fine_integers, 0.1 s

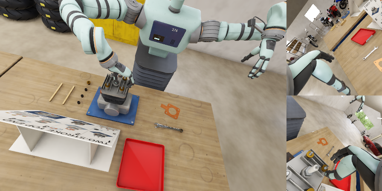R 515 -161 248, -1 0 -100, 0 100 0, 32, tips 13 17 105, 20 61 106, 5 61 106. L 391 329 397, 0 0 -100, -100 0 0, 81, tips 13 10 103, 18 -89 104, 3 -90 105. Base. Camera 868 -106 665, -60 8 -79, -14 97 20
51479,-16087,24790,53,-31358,-3,3153,1280,1721,10464,1995,6120,10588,520,6147,10561,39123,32920,39699,22205,-22199,-25,8060,1272,1031,10332,1783,-8903,10426,340,-8952,10525,0,0,0

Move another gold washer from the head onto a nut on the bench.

51497,-16021,22348,59,-31368,-12,3185,1311,1683,10488,1990,6113,10590,522,6139,10565,39113,32891,39703,22202,-22197,-18,8060,1270,1031,10332,1783,-8903,10426,340,-8952,10525,-6,-5,-3
